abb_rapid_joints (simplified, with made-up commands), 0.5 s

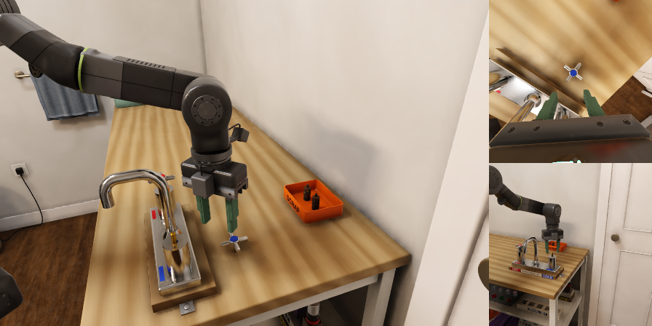R joints 52 48 58 0 74 126, 395 -528 912, 0 0 -100, 5 -100 0, 50. Torso joints 378. Camera 23 -834 1262, 76 49 -44, 52 -85 -5
MoveAbsJ [51.5,48.1,57.7,0.0,74.1,125.9], v10, fine, tool0;
g_MoveTo 50.1;
Set_torso [378.1];

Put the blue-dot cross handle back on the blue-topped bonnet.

MoveAbsJ [49.7,53.9,53.9,-0.1,72.2,125.6], v150, fine, tool0;
